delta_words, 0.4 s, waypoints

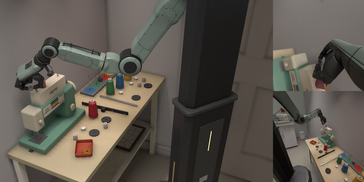R -490 784 1254, -5 95 31, -98 0 -18, 9, tips 22 36 128, 24 75 130, 8 54 76, -14 52 67. Base. Camera 1102, 0 54 84, 100 0 0

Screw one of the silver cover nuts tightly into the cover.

R right 12 down 5 away 26 ccw 14 close 9t501509497i502490496m500499501r500500500 B500500500
